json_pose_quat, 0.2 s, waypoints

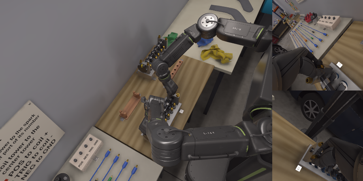R 471 -28 157, 20 -4 -98, -97 16 -21, 4, tips 12 27 105, 13 51 106, 5 37 62, -8 34 55, -18 33 50. L 490 230 156, -5 -19 -98, -24 -95 20, 5, tips 13 -25 105, 13 -50 106, 5 -36 62, -9 -34 55, -18 -32 50. Base. Camera 274 560 1108, 33 -45 -83, -88 -46 -10
{"right": {"position": [0.471, -0.028, 0.157], "rotation": [0.067, -0.643, 0.759, -0.080], "gripper": 0.004, "thumb": [0.012, 0.027, 0.105], "index": [0.013, 0.051, 0.106], "middle": [0.005, 0.037, 0.062], "ring": [-0.008, 0.034, 0.055], "little": [-0.018, 0.033, 0.050]}, "left": {"position": [0.490, 0.230, 0.156], "rotation": [0.100, 0.987, -0.124, -0.012], "gripper": 0.005, "thumb": [0.013, -0.025, 0.105], "index": [0.013, -0.050, 0.106], "middle": [0.005, -0.036, 0.062], "ring": [-0.009, -0.034, 0.055], "little": [-0.018, -0.032, 0.050]}, "base": [0.000, 0.000, 0.000]}

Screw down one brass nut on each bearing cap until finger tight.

{"right": {"position": [0.471, -0.027, 0.156], "rotation": [0.053, -0.524, 0.846, -0.089], "gripper": 0.000, "thumb": [0.014, 0.040, 0.100], "index": [0.015, 0.040, 0.102], "middle": [0.005, 0.037, 0.061], "little": [-0.018, 0.033, 0.049]}, "left": {"position": [0.491, 0.230, 0.155], "rotation": [0.098, 0.958, -0.268, -0.028], "gripper": 0.000, "thumb": [0.013, -0.038, 0.102], "index": [0.015, -0.042, 0.103], "middle": [0.005, -0.036, 0.061], "ring": [-0.009, -0.034, 0.054], "little": [-0.018, -0.033, 0.048]}}
